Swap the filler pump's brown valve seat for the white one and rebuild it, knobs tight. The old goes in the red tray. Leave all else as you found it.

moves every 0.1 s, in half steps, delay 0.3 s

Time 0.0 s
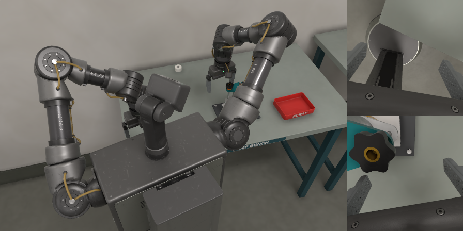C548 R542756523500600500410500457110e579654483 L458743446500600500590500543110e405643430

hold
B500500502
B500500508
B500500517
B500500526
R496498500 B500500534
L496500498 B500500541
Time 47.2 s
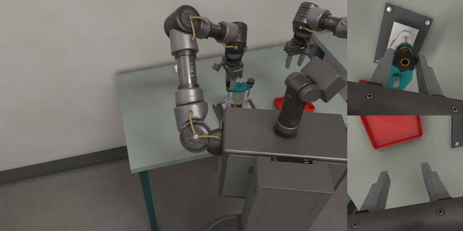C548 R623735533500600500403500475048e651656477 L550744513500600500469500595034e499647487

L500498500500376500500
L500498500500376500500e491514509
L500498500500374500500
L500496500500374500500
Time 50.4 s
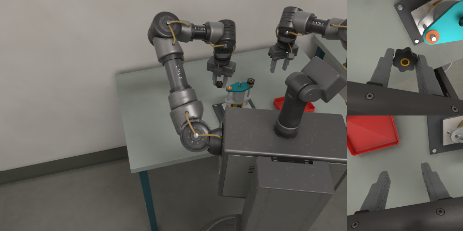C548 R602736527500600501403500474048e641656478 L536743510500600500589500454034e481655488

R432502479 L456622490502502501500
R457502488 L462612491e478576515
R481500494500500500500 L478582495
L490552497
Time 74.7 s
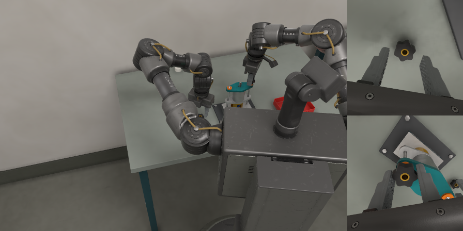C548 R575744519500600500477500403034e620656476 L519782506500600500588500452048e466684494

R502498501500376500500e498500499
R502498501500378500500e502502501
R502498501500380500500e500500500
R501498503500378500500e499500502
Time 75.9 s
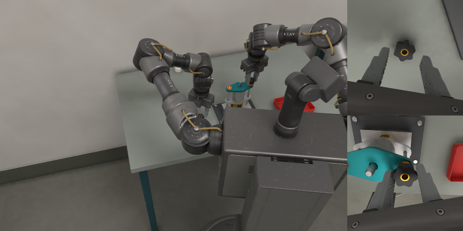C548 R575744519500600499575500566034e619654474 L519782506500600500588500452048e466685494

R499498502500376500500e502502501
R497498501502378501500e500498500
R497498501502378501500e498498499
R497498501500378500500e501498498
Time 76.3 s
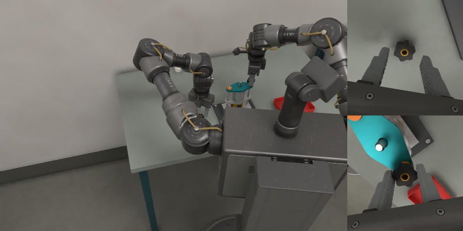C548 R575744519500600500511500599034e619654474 L519782506500600500588500452048e466685494

R498498499500378500500
R498498499500402500500
R498498499500448500500
hold
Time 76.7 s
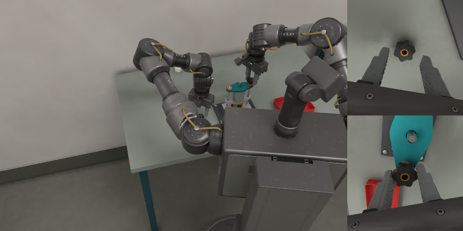C548 R575744519500600500425500567034e618653474 L519782506500600500588500452048e466684494

hold
R498498499499500502512
hold
hold
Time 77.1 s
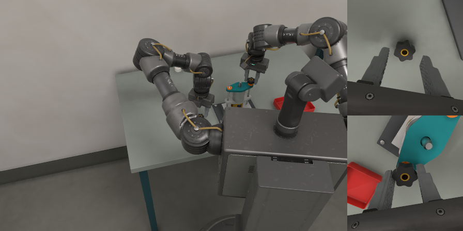C548 R575744519500600500412500548034e617652472 L519782506500600500588500452048e466684494

hold
R503500499500508500500
R503500499500548500500
R500500500500594500500
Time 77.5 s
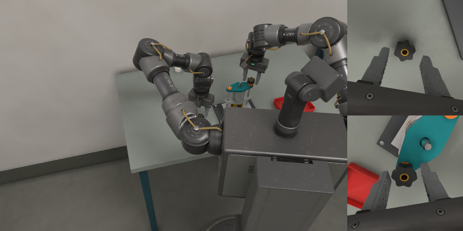C548 R575744519500600500412500548046e618652473 L519782506500600500588500452048e466684494

R500500500500622500500
R500500500500624500500
R500500500500624500500
R500500500500624500500
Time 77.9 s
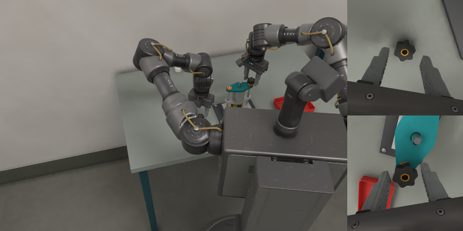C548 R575744519500600500440500580046e619653474 L519782506500600500588500452048e466684494

R500500500500626500500
R501500498500626500500e507522513
R500500500500626500500e501514507
R500500500500626500500e499504502
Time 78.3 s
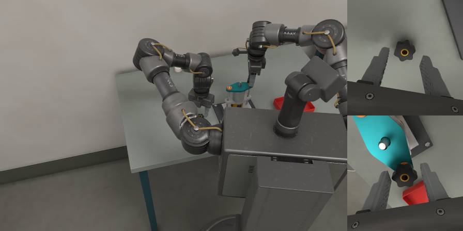C548 R575744519500600500522500598046e622659478 L519782506500600500588500452048e466684494

R498500499500626500500e496500500
R501500498500626500500e496496498
R501500498500624500500e497500501
R501500498500626500500e499502502
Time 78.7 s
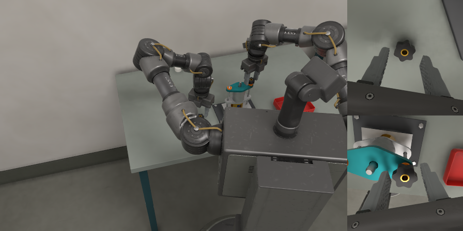C548 R575744519500600500589500546046e623662479 L519782506500600500588500452048e466684494

R500500500500626500500e497500501
R500500500500624500500e496496498
R500498500500624500500e498500499
R500498500500618500500e498500499
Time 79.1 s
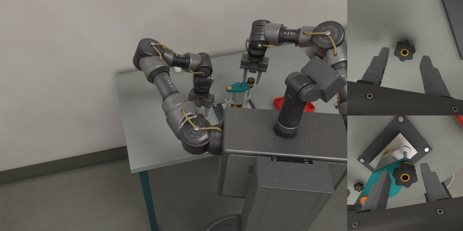C548 R575744519500600500592500461046e623662479 L519782506500600500588500452048e466684494

R500500500500578500500
R500500500500534500477
hold
hold
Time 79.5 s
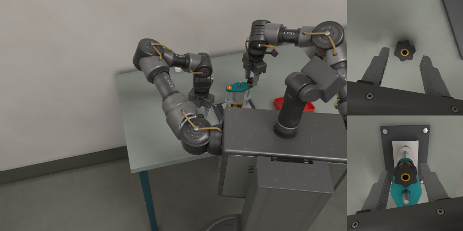C548 R575744519500600500535500406046e622662479 L519782506500600500588500452048e466685494

hold
hold
hold
R502500501500492500500
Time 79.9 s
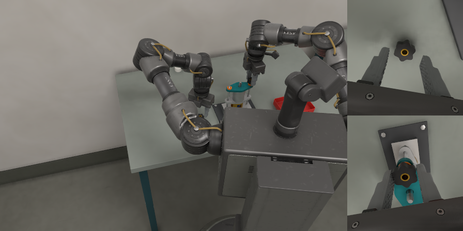C548 R575744519500600500528500404034e622662479 L519782506500600500588500452048e466684494

R502500501500452500500
R500498500500406500500
R500498500500380500500e490468481
R500498500500376500500
R500498500500372500500
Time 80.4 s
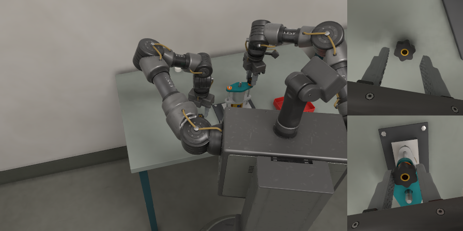C548 R575744519500600500547500412034e622660478 L519782506500600500588500452048e466684494

R500498500500372500500
R500498500500374500500e492482486
R499496502500376500500e495492493
R499496502500374500500e499498497
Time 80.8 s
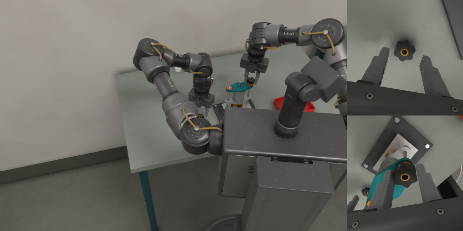C548 R575744519500600500595500468034e620656476 L519782506500600500588500452048e466684494

R499496502500372500500e500500500
R499496502500376500500e500498500
R499496502500374500500e500498500
R499496502500374500500e499498497
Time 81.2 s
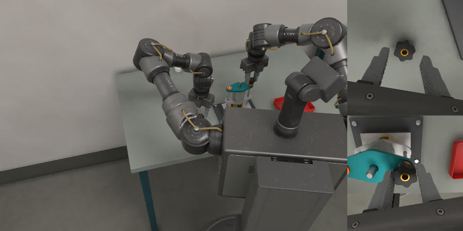C548 R575744519500600500585500553034e619653474 L519782506500600500588500452048e466684494

R500496500500376500500e499498497
R500494500500376500500e501498498
R500494500500374500500e498498499
R500494500500374500500
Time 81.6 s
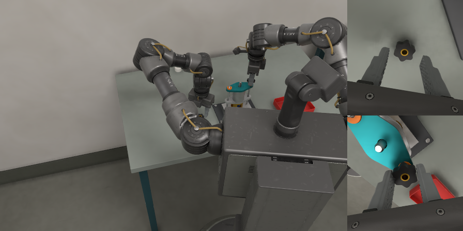C548 R575744519500600500514500599034e619653474 L519782506500600500588500452048e466684494

R500496500500382500500
R500498500500422500500
R500500500500466500500
hold
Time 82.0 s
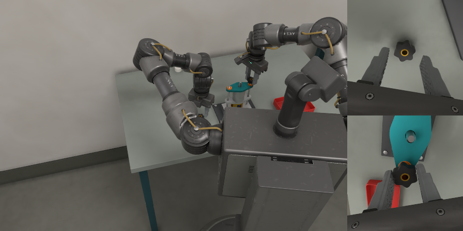C548 R575743519500600500426500568034e618651472 L519782506500600500588500452048e466684494

hold
hold
R499488497500502500500 L506488501500506500490
R503474499 L516472504500512500500
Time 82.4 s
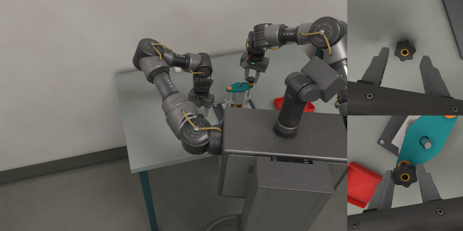C548 R575743519500600500412500547034e617650471 L519782506500600500588500452048e466684494

R517466511500508500500 L533444506500524500500e527456501
R535474524500514500500 L545422509500534500500e535438498
R555506541500524500500 L558400511500544500500e546426495
R568542551500528500500 L565390515500548500500e552422492
